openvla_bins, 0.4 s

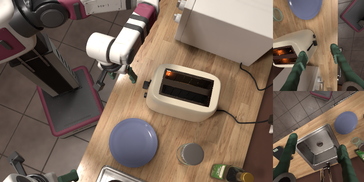R -213 239 642, 0 25 97, 92 -38 10, 100. L -44 -50 850, 22 30 93, -94 -19 28, 60. Camera 1982, 0 -25 -97

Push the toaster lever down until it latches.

done
